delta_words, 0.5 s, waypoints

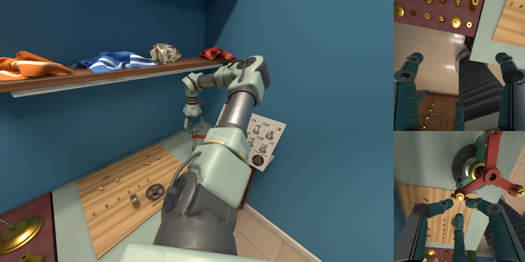R -21 384 626, 0 100 0, 38 0 -93, 29, tips 0 -22 146, 19 11 146, -20 11 147. L -423 310 -20, 0 100 0, 10 0 99, 142, tips 0 82 147, 71 -41 147, -71 -41 147. Base. Head -84 32. Camera 635, 0 53 85, 100 0 0

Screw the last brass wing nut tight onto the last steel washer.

R right 5 down 16 near 3 ccw 28 close 1t500501500i500501500m500500500 L right 0 tipaway 0 B500500500
